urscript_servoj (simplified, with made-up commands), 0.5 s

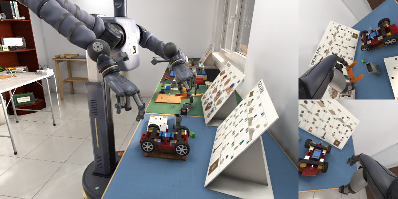R joints 44 133 -78 133 62 -22 50, 280 -520 952, 0 0 -100, 94 -34 0, 76, tips 15 1 125, 24 92 125, 6 92 126, -10 40 66, -21 39 60. L joints 61 -4 -76 101 30 -87 35, 433 -178 926, 18 13 -97, -61 79 -1, 33, tips 15 -14 124, 16 -78 125, 6 -45 63, -10 -43 56, -22 -42 51. Torso joints 679. Base. Camera 506 -1099 1216, -25 91 -33, 97 26 0
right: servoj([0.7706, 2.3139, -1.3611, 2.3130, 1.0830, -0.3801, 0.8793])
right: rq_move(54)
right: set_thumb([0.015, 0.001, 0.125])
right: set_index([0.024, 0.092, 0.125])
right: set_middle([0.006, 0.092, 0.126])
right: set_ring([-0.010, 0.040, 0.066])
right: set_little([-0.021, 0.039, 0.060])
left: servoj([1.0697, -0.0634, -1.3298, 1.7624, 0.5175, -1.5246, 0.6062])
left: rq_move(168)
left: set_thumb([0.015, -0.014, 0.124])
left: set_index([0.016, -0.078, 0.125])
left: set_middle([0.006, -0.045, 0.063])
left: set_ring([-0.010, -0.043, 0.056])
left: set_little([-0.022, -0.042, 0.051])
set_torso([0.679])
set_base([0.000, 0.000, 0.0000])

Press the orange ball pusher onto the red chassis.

right: servoj([0.7699, 2.3201, -1.3684, 2.3129, 1.0836, -0.3704, 0.8749])
left: servoj([1.0702, -0.0689, -1.3308, 1.7596, 0.5160, -1.5269, 0.6078])
left: rq_move(208)
left: set_thumb([0.019, -0.049, 0.115])
left: set_index([0.019, -0.044, 0.115])
left: set_little([-0.021, -0.042, 0.051])
set_base([0.000, 0.000, -0.2654])
